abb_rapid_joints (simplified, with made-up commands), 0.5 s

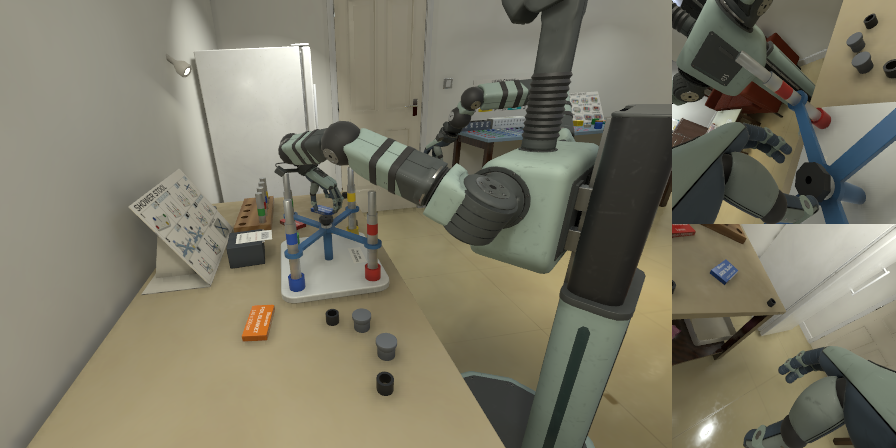R joints 157 54 39 119 68 0 -20, 476 -321 222, -1 0 -100, 97 -26 -1, 64, tips 12 0 105, 20 77 105, 5 77 106, -9 34 55. L joints 116 14 26 48 -35 -108 -112, 526 175 191, -1 0 -100, 92 39 -1, 49, tips 13 -9 104, 20 -70 105, 5 -70 106, -8 -34 55. Torso joints 593. Base. Camera -149 755 521, 68 -62 -40, -69 -72 -5
T_ROB_R: MoveAbsJ [157.1,53.5,38.8,118.9,67.5,0.3,-20.0], v10, fine, tool0;
T_ROB_R: g_MoveTo 64.4;
T_ROB_R: Set_thumb [12.5,0.4,104.6];
T_ROB_R: Set_index [19.6,77.5,105.5];
T_ROB_R: Set_middle [5.0,77.5,105.5];
T_ROB_R: Set_ring [-8.6,33.9,55.2];
T_ROB_L: MoveAbsJ [115.8,13.6,25.6,48.3,-34.8,-108.1,-111.8], v10, fine, tool0;
T_ROB_L: g_MoveTo 49.0;
T_ROB_L: Set_thumb [13.1,-8.7,104.5];
T_ROB_L: Set_index [19.9,-70.2,105.1];
T_ROB_L: Set_middle [5.4,-70.4,105.5];
T_ROB_L: Set_ring [-8.2,-33.5,55.4];
Set_torso [592.7];
Set_base [0.0,0.0,0.0];

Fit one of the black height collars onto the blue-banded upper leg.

T_ROB_R: g_MoveTo 64.7;
T_ROB_R: Set_thumb [12.5,0.5,104.6];
T_ROB_R: Set_index [19.6,77.1,105.4];
T_ROB_R: Set_middle [4.9,77.7,105.5];
T_ROB_R: Set_ring [-8.5,33.7,55.0];
T_ROB_L: MoveAbsJ [137.9,24.5,8.7,76.4,-42.5,-92.6,-98.4], v300, fine, tool0;
T_ROB_L: g_MoveTo 45.9;
T_ROB_L: Set_thumb [12.1,-10.1,104.4];
T_ROB_L: Set_index [19.9,-68.5,105.1];
T_ROB_L: Set_middle [5.4,-69.0,105.8];
T_ROB_L: Set_ring [-8.2,-34.5,55.5];
